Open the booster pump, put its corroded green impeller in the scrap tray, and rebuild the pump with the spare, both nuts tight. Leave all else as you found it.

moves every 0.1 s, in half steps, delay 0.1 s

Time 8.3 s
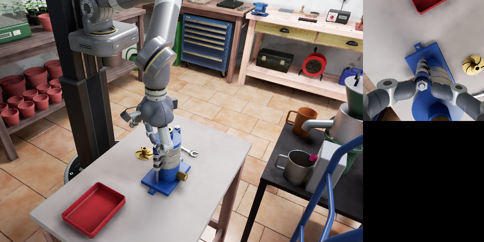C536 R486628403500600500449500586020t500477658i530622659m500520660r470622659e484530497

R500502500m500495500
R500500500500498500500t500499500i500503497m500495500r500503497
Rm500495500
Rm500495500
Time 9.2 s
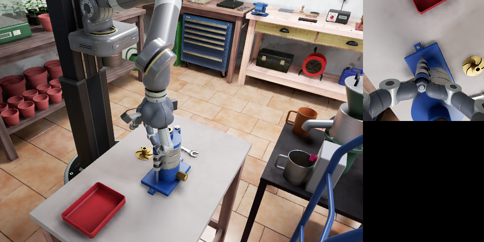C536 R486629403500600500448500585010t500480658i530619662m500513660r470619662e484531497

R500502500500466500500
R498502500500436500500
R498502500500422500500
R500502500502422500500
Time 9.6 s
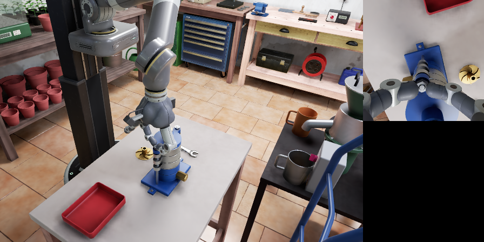C536 R485629403500600500428500570009t500481658i530618663m500513660r470618663e482528496

R500502500502422500500
R500502500500420500500
R500502500500420500500
R500502500500422500500
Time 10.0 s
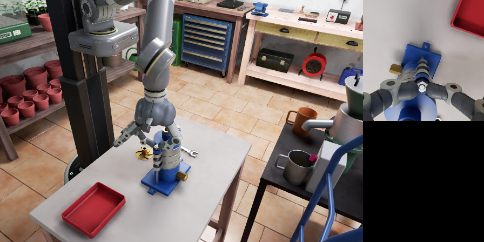C536 R485629402500600500401500516009t500481658i530618663m500513660r470618663e477523494

R500502500500422500500
R500502502500428500500t500502499i500502498m500496498r500502498
R500502502500454500500t500501500i500501499m500499500r500501499
R500502502500482500500t500499500i500501500m500501500r500501500
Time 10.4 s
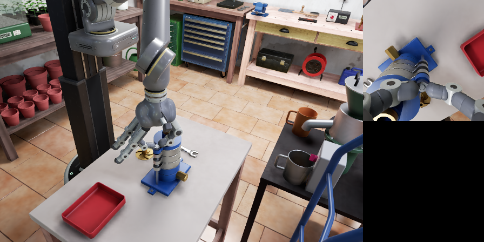C536 R485629402500600500409500459009t500481658i530617663m500514660r470617663e472519491

R500504502500496500500t500497500m500502500
Rt500496500m500504500
Rt500495500i500501500m500504500r500501500
Ri500501500r500501500
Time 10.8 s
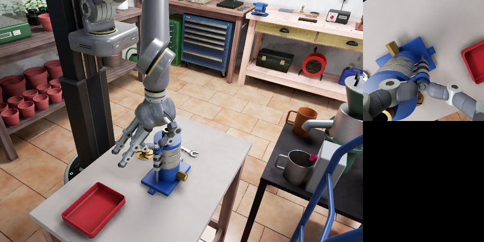C536 R485629402500600500413500451013t500480657i530617663m500515660r470617663e471518491

Rt500497500
R500498502500514500500t500497500
R500498502500554500500
R500500502500592500500t500500501i500502498m500502500r500502498e532526516
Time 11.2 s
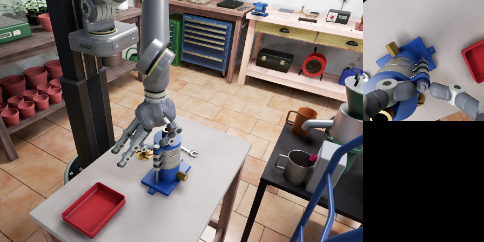C536 R485629402500600500411500455019t500476657i530618663m500518660r470618663e472519491

R500500500500606500500t500502500i500504496r500504496
R500500500500608500500t500502500i500505495r500505495
R500498500500608500500t500502500i500505496r500505496
R500500502500608500500i500504497r500504497
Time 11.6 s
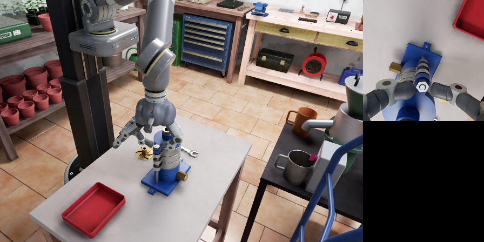C536 R485629403500600500404500529021t500476657i530620660m500520660r470620660e478524494

R500500502500608502500
R502500500500606502500m500499500
R502500500500606500500t500503499i500498502m500495498r500498502
R500502500500592500500t500505500i500500499m500495500r500500499
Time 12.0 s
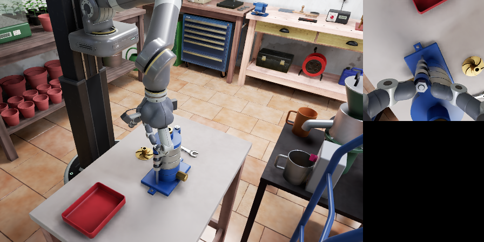C536 R486629403500600500456500590020t500477658i530625657m500520660r470625657e484532497

R500502500500550500500
R500500500500500500500t500500501i500501499m500497501r500501499
R498500502500446500500t500498500m500496500
R498500502500408500500m500495500
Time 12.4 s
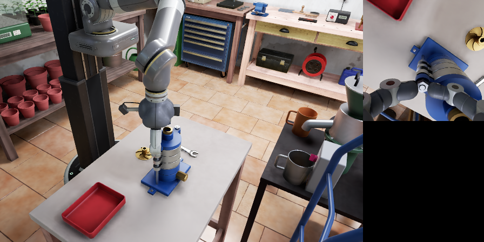C536 R486629403500600500494500600012t500480658i530621660m500515660r470621660e486535498

R498500500500394500500t500503499i500502498m500496498r500502498
R500500498500392500500i500499500r500499500e478470490
R500502498500394500500t500506499i500498501m500497498r500498501
R500502500500394500500i500499501r500499501
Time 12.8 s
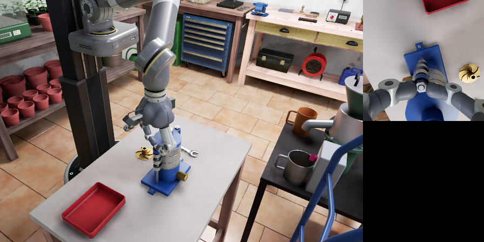C536 R485629403500600500427500569011t500479658i530621660m500514660r470621660e482528496

R500502500500394500500m500496498
R500502500500394500500t500504498
R500502500500394500500
R498502500500408500500t500502499i500499500m500497499r500499500
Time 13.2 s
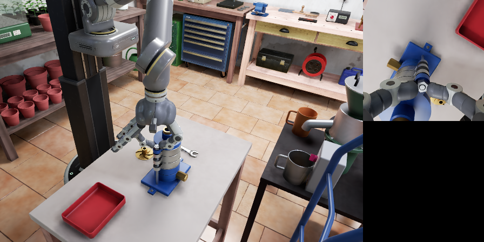C536 R486629402500600500400500494011t500481658i530619662m500515660r470619662e476522493

R498502500500446500500t500501500i500499501m500499500r500499501
R498502502500494500500t500499500m500501500
R498502502502552500500t500497500m500502500
R498502502502594500500t500496500m500503500
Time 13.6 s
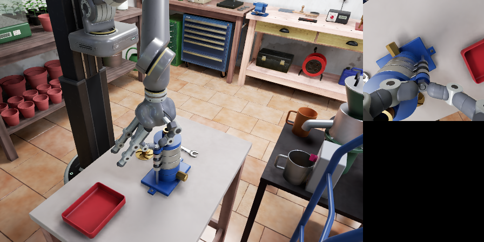C536 R486629402500600500411500454011t500481658i530619662m500515660r470619662e472518491

R500502500500608500500t500497500
R500500502498608500500m500502500
R502500502500608500500t500501500i500502498m500502500r500502498
R502500500500608500500t500501500
